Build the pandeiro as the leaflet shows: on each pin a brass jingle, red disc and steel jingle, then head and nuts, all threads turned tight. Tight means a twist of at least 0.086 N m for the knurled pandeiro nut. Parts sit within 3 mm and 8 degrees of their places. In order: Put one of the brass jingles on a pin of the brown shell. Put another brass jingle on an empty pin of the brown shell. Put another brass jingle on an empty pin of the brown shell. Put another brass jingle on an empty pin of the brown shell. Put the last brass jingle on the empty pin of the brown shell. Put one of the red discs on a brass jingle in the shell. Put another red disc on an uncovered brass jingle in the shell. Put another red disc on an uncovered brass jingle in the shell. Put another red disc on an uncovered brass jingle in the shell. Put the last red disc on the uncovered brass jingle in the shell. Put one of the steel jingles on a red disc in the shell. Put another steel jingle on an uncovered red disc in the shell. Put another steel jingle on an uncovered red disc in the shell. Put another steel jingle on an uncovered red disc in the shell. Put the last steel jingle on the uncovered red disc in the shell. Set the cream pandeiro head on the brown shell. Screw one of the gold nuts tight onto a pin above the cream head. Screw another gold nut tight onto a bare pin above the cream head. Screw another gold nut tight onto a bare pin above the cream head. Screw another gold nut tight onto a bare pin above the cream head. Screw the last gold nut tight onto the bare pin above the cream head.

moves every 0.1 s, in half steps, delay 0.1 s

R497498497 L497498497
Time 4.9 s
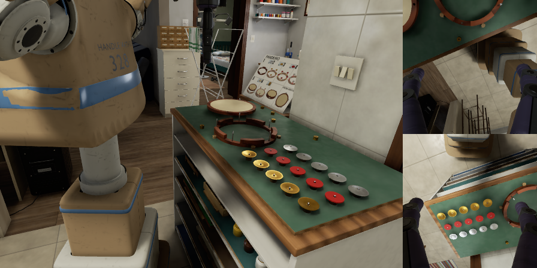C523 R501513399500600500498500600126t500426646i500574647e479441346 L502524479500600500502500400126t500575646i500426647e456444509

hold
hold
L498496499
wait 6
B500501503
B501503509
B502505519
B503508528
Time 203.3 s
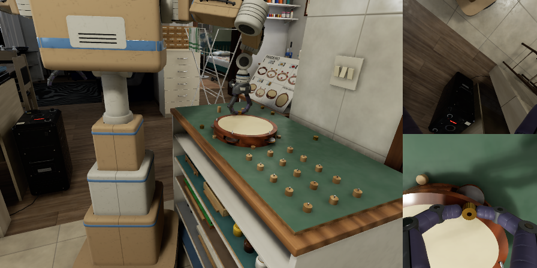C523 R543588508500600500582500557017t500481630i500515631e538489463 L327571563500600500453500412126t500601626i500399629e281478547

R498496499500382500500i500503500e506486507
R499498496500384500500
R499498498500382500500e504490507
R499498498500382500500
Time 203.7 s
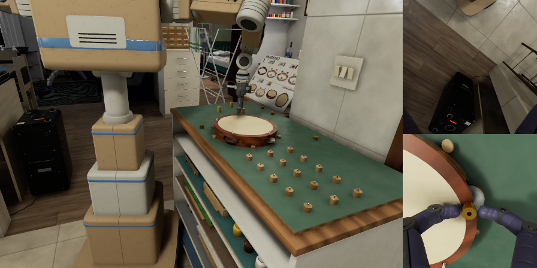C523 R543588508500600500514500599022t500480630i500519631e539486465 L327571563500600500453500412126t500601626i500399629e281478548

R498496499500384500500
R499498496500380500500e509484508
R499498498500382500500
R499498498500384500500e504486507
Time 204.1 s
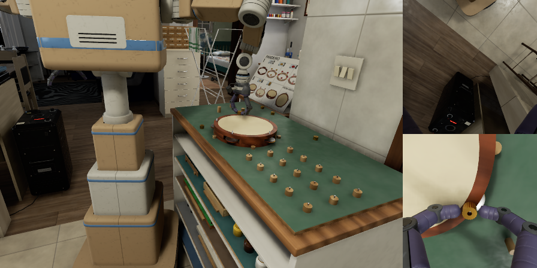C523 R543588508500600500436500577022t500480630i500519631e540483467 L327571563500600500453500412126t500601626i500399629e281478548

R499496498500382500500
R499496498500384500500e504488507
R497498497500384500500
R498498499500384500500
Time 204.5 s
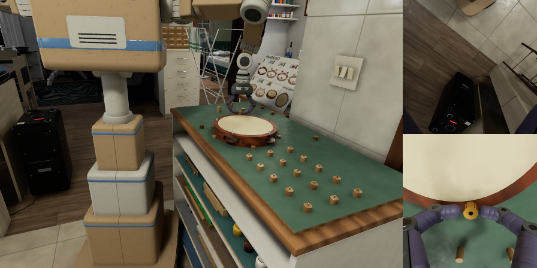C523 R543588508500600500400500495022t500480630i500519631e542479469 L327571563500600500453500412126t500601626i500399629e281478547

R499498498500382500500e505488511
R499498498500384500500
R499498496500382500500e501492504
R499496496500384500500
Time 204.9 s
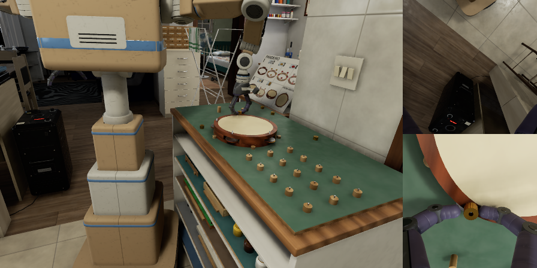C523 R543588508500600500429500430022t500480630i500519631e543477471 L327571563500600500453500412126t500601626i500399629e281479547

R499496498502382499500
R498496499500384500500
R498498499500382500500e505490511
R498498499500382500500
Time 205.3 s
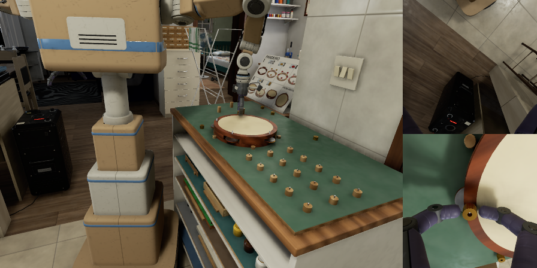C523 R543588508500600500503500400022t500480630i500519631e543474474 L327570563500600500453500412126t500601626i500399629e281479547

R499498498500384500500e505490509
R499498498500382500500
R499498498500390500500e502492508
R499498498500430500500
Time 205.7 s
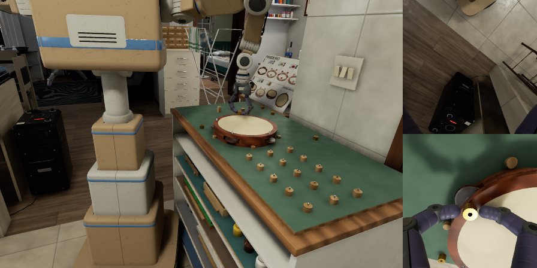C523 R543588508500600500576500435022t500480630i500519631e544472476 L327571563500600500453500412126t500601626i500399629e281478548

R499496498500470500500
hold
hold
hold
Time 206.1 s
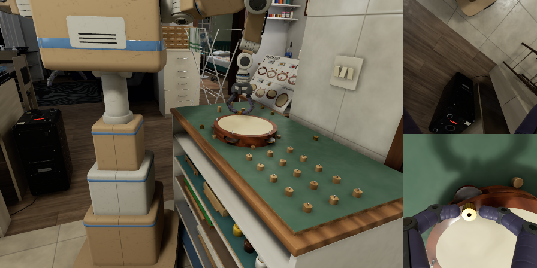C523 R543588508500600500592500461022t500480630i500519631e544472477 L327571563500600500453500412126t500601626i500399629e281478547

hold
R499498496
hold
R499498496
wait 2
R497496497501502502500t500506500i500495500
R497496497502504501500
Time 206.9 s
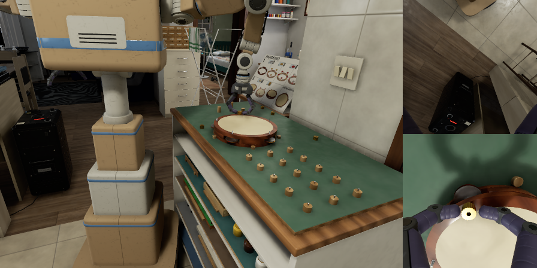C523 R543588508500600500592500461022t500480630i500519631e544472477 L327571563500600500453500412126t500601626i500399629e281478547

R497496497502508499500i500495500
R499498498500518500500t500498500i500494500
R499498498500554500500t500502498i500494497
R499498498500592500500t500510494i500484490e497510490
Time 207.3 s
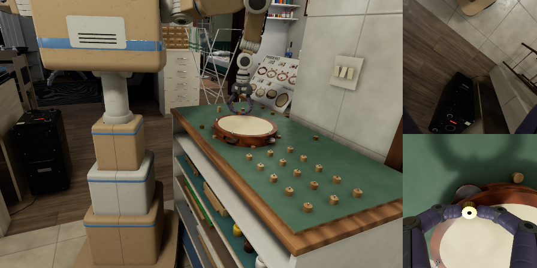C523 R543588508500600500583500445014t500483630i500514631e544472476 L327571563500600500453500412126t500601626i500399629e281478547

R498498499500612500500t500517489i500476482
R498498499500614500500t500517489i500475481e497512488
R498496499500614500500t500518488i500473480
R499496498500616500500e494514485
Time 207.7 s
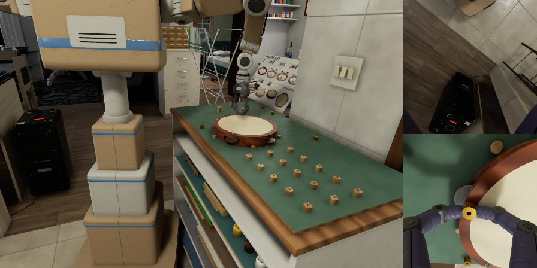C523 R543588508500600500529500404012t500485629i500513630e543474474 L327571563500600500453500412126t500601626i500399629e281478547

R499496498500616500500t500518488
R499496498500618500500
R498498499500616500500e498510492
R499498498500616500500
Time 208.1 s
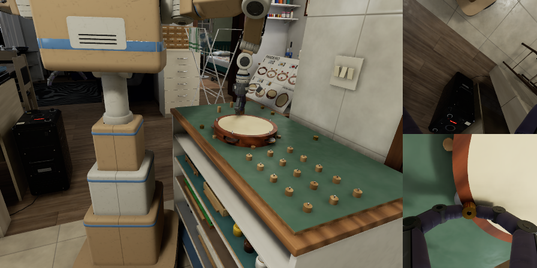C523 R543588508500600500450500414011t500485630i500513631e542476472 L327570563500600500453500412126t500601626i500399629e281479547

R499498496500616500500e494516485
R499496496500618500500
R497496497500614500500e495518489
R498498499501616502500
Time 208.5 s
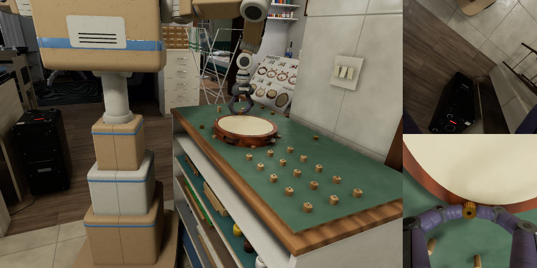C523 R543588508500600500403500478011t500485630i500513631e541479469 L327571563500600500453500412126t500601626i500399629e281478547

R498498499501616502500
R497496497500618500500e495516489
R497496497500618500500
R497496497500616500500
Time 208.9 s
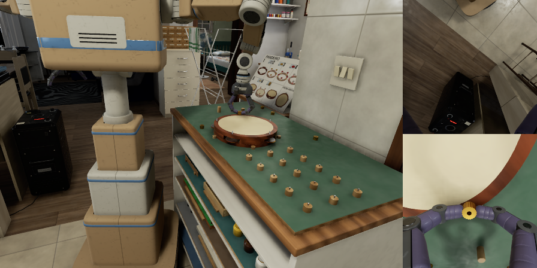C523 R543588508500600500417500556011t500485630i500513631e540481467 L327571563500600500453500412126t500601626i500399629e281478547

R497496497500616500500e494516493
R497496497500616500500
R497496497500616500500e493518490
R496496495500616500500
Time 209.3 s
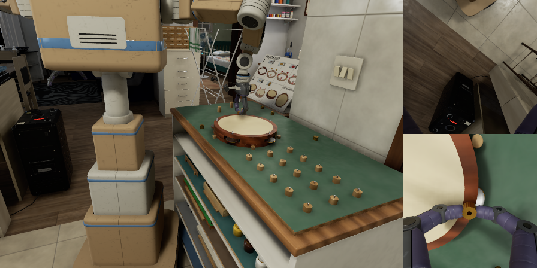C523 R543588508500600500484500599011t500485630i500513631e539485465 L327571563500600500453500412126t500601626i500399629e281479547

R497498497500618500500
R497496497501614502500e493514490
R497496497501616502500
R497496497500614500500e491522492
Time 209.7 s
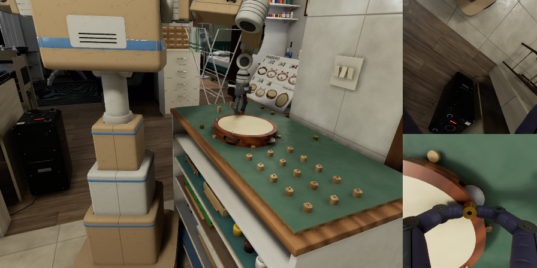C523 R543588508499600501562500579011t500485630i500513631e538487463 L327571563500600500453500412126t500601626i500399629e281478547

R497496497500616500500
R497496497500608500500
R498496499500570500500
R498496499500528500500
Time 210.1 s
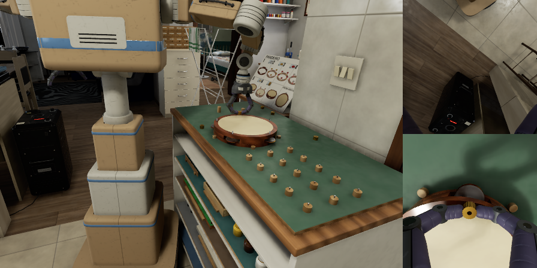C523 R543588508500600500599500514011t500485630i500513631e536491462 L327570563500600500453500412126t500601626i500399629e281479547

hold
hold
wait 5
R498494499500498500500t500510495i500484491
R498494499500488500500t500501500i500499500
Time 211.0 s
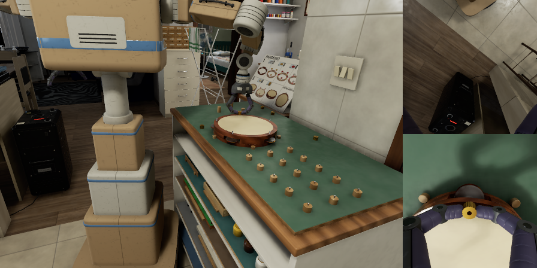C523 R543588508500600500600500508011t500485630i500513631e536491462 L327571563500600500453500412126t500601626i500399629e281479547

R499496498500450500500t500498500i500502500e501500502
R499496498500410500500t500496500i500504500
R499498496500390500500t500495499i500506499
R499498496500384500500t500495499i500505499e507486508
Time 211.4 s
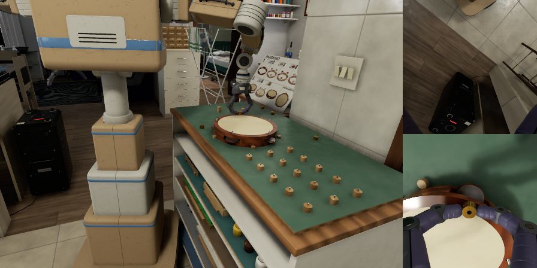C523 R543587508500600500587500549017t500482630i500516631e537490462 L326571563500600500453500412126t500601626i500399629e281478548

R499498498502382499500t500499500i500502500
R499496498502384499500
R498496499500384500500e507486510
R498498499500382500500
